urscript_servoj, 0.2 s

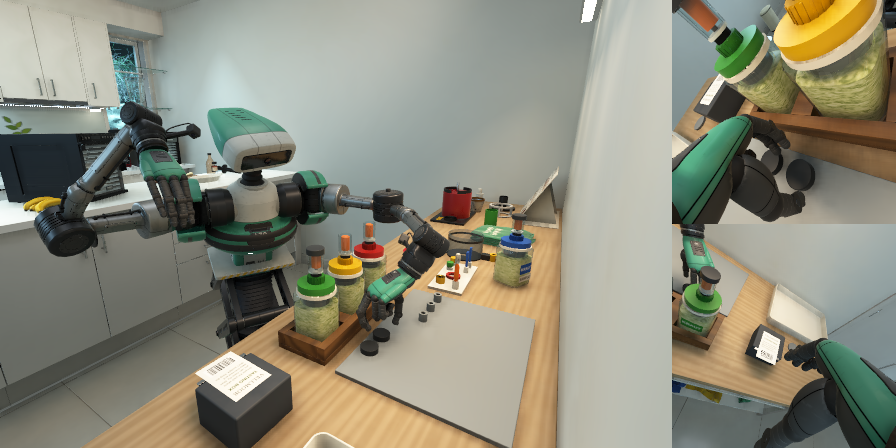R joints 101 64 -32 120 -88 110 -144, 424 -241 319, 1 -1 -100, 96 27 0, 96, tips 15 -12 123, 21 106 124, 4 106 125, -13 107 122, -28 104 102. L joints 106 34 -92 58 129 -83 -83, 614 153 53, 0 -1 -100, 25 97 -1, 55, tips 15 -12 124, 24 -82 125, 6 -82 125, -10 -40 66, -22 -39 59. Torso joints 145. Base. Camera 1198 -263 491, -86 44 -27, 46 89 -1
servoj([1.7648, 1.1093, -0.5580, 2.0943, -1.5437, 1.9122, -2.5087]) # right
rq_move(0) # right
set_thumb([0.015, -0.012, 0.123]) # right
set_index([0.021, 0.106, 0.124]) # right
set_middle([0.004, 0.106, 0.125]) # right
set_ring([-0.013, 0.107, 0.122]) # right
set_little([-0.028, 0.104, 0.102]) # right
servoj([1.8469, 0.5906, -1.6128, 1.0129, 2.2455, -1.4440, -1.4483]) # left
rq_move(110) # left
set_thumb([0.015, -0.012, 0.124]) # left
set_index([0.024, -0.082, 0.125]) # left
set_middle([0.006, -0.082, 0.125]) # left
set_ring([-0.010, -0.040, 0.066]) # left
set_little([-0.022, -0.039, 0.059]) # left
set_torso([0.145])
set_base([0.000, 0.000, 0.0000])

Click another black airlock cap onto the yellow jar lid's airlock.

servoj([1.8201, 0.5897, -1.6100, 1.0040, 2.2357, -1.4308, -1.4672]) # left
rq_move(109) # left
set_little([-0.021, -0.040, 0.059]) # left
